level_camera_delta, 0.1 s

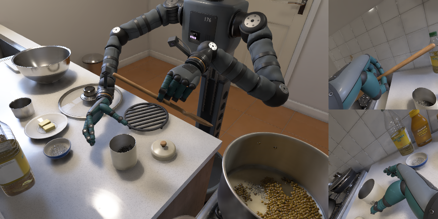R -169 489 545, 62 29 -73, -76 1 -65, 96, tips 15 -13 123, 21 105 124, 3 106 126, -13 107 121, -28 104 102. L -4 336 478, -51 75 -42, 22 58 78, 0, tips 18 -35 106, 19 -55 107, 6 -45 63, -10 -43 56, -22 -42 51. Camera 1418, 1 59 80, 100 -2 0

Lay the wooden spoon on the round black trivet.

R477484523500501500500t500500500i500499500m500500500r500500500l500500501 L478523542506512488500t503481490i505520484m500500500r500500500l500500500
